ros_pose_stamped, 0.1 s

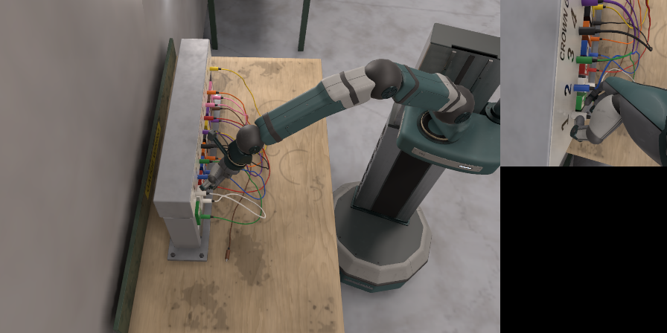R 533 -606 268, 78 -44 -45, -53 -7 -84, 15, tips 17 27 107, 17 70 107, 6 43 74. Base. Camera 1050 -263 1340, -51 -19 -84, -36 93 0
pose: {position: {x: 0.5332, y: -0.6062, z: 0.2680}, orientation: {x: -0.544, y: 0.655, z: -0.490, w: 0.186}}
gripper: {position: 0.0148}
thumb: {thumb_x: 0.0173, thumb_y: 0.0269, thumb_z: 0.1068}
index: {index_x: 0.0169, index_y: 0.0702, index_z: 0.1071}
middle: {middle_x: 0.0058, middle_y: 0.0432, middle_z: 0.0740}
base: {forward: 0.0000, left: 0.0000, turn_left: 0.000}

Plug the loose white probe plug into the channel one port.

pose: {position: {x: 0.5181, y: -0.5938, z: 0.2841}, orientation: {x: -0.563, y: 0.631, z: -0.501, w: 0.184}}
gripper: {position: 0.0144}
thumb: {thumb_x: 0.0172, thumb_y: 0.0265, thumb_z: 0.1069}
index: {index_x: 0.0170, index_y: 0.0696, index_z: 0.1080}
middle: {middle_x: 0.0057, middle_y: 0.0432, middle_z: 0.0742}
base: {forward: -0.0001, left: 0.0000, turn_left: 0.000}
